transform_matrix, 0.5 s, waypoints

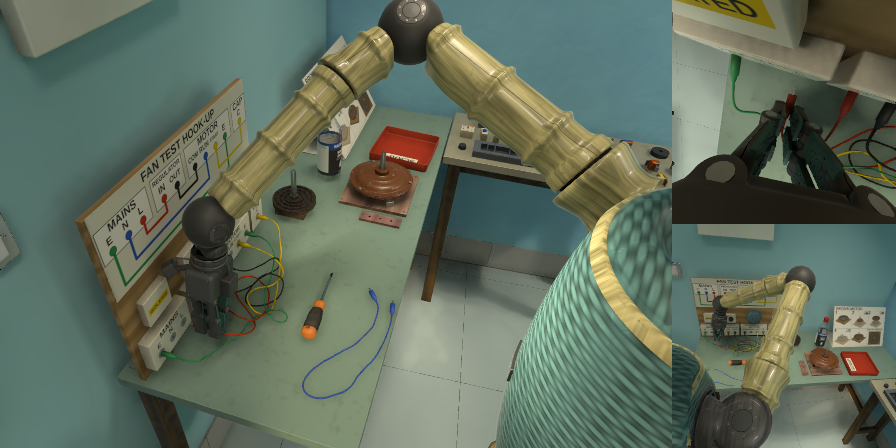R 721 75 68, 1 18 -98, 20 -97 -17, 9. Camera 234 492 835, 36 -67 -65, -87 -49 2
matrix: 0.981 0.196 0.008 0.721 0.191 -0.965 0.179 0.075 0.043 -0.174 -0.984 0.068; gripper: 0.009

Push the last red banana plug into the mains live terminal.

matrix: 0.980 0.198 0.011 0.723 0.193 -0.965 0.179 0.076 0.046 -0.173 -0.984 0.069; gripper: 0.000
